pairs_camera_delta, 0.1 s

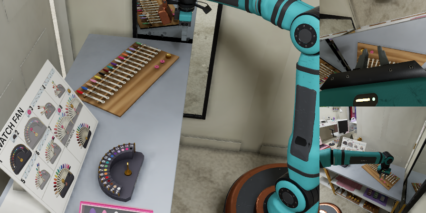R 102 -295 1543, -2 75 66, -11 66 -75, 29. Camera 1729, 3 -75 -66

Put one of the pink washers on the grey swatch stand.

position x=-72 y=+30 z=+20 rotation rx=-0.1 ry=+2.9 rz=+3.1
